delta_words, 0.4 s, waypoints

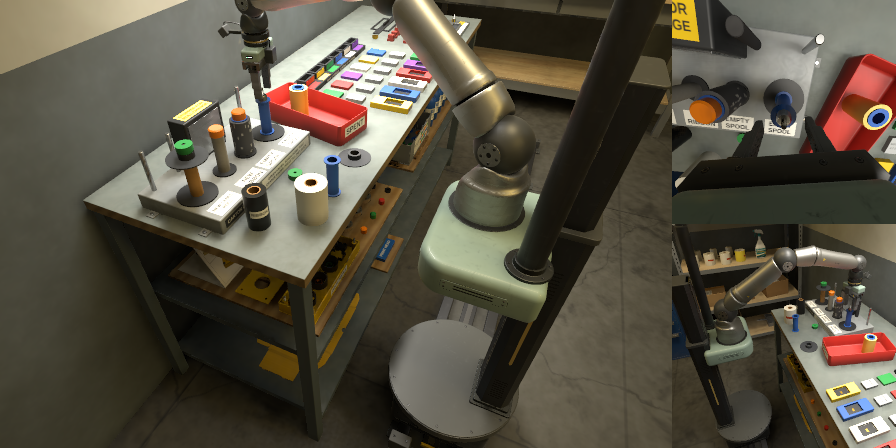R -206 505 1117, 0 100 0, 22 0 98, 59. Base. Camera 1546, -1 67 74, 100 1 0

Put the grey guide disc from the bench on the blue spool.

R right 72 up 16 near 20 cw 1 B500500500
